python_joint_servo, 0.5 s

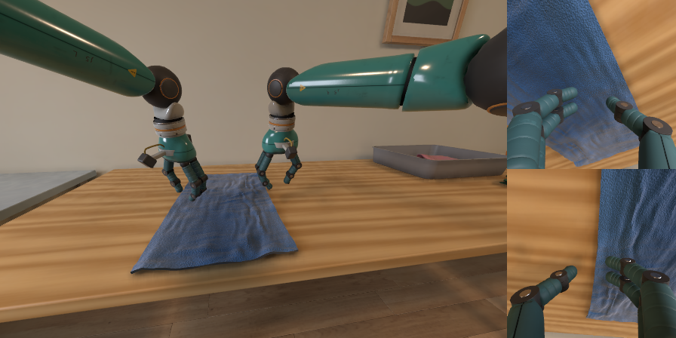R joints 83 34 -56 62 -117 85 126, 644 -147 86, 22 -4 -97, -8 99 -6, 37, tips 0 -28 145, 12 26 147, -12 27 147. L joints 101 36 -95 63 -84 62 103, 631 91 78, 21 -5 -98, 58 81 8, 38, tips 0 28 146, 12 -27 147, -12 -27 147. Torso joints 467. Base. Head -9 17. Camera 200 -14 261, 94 -14 -30, -15 -99 0
right.servo_j([1.444, 0.601, -0.986, 1.088, -2.045, 1.485, 2.207])
right.gripper.move(0.037)
right.move_thumb(0.000, -0.028, 0.145)
right.move_index(0.012, 0.026, 0.147)
right.move_middle(-0.012, 0.027, 0.147)
left.servo_j([1.764, 0.621, -1.659, 1.104, -1.469, 1.085, 1.794])
left.gripper.move(0.038)
left.move_thumb(0.000, 0.028, 0.146)
left.move_index(0.012, -0.027, 0.147)
left.move_middle(-0.012, -0.027, 0.147)
torso.move(0.467)
base.move(0.000, 0.000, 0.000)
head.move(-0.149, 0.302)

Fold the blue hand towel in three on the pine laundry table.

right.servo_j([1.414, 0.670, -1.020, 1.272, -1.985, 1.523, 1.938])
right.gripper.move(0.038)
right.move_index(0.012, 0.027, 0.147)
left.servo_j([1.774, 0.698, -1.676, 1.291, -1.493, 1.108, 1.660])
left.move_thumb(0.000, 0.029, 0.145)
head.move(-0.147, 0.303)
